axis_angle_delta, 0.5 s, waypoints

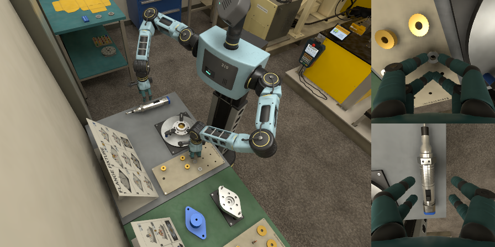R 317 -349 101, 0 0 -100, -36 -93 0, 59, tips 19 -38 131, 19 38 131, -19 37 131, -19 -38 131. L 364 106 22, 0 0 -100, -63 -78 0, 13, tips 18 14 129, 19 -15 130, -19 -5 129, -19 5 129. Base. Camera 845 428 1079, -45 -38 -81, -69 72 5

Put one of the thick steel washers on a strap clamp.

right position: 0.0 0.0 0.0; rotation: -0.21 -0.16 -0.96 0.1; gripper: 5.9; thumb: 0.0 0.0 -0.1; index: 0.0 0.1 0.0; middle: 0.0 0.1 0.0; ring: 0.0 -0.1 0.0
left position: 0.1 -3.8 7.8; rotation: 0.00 -0.01 -1.00 18.1; gripper: 0.0; thumb: 0.0 -2.2 -1.0; index: 0.0 3.4 -2.1; middle: 0.0 2.8 -2.0; ring: 0.0 -2.8 -2.0
base: 0.0 0.0 0.0
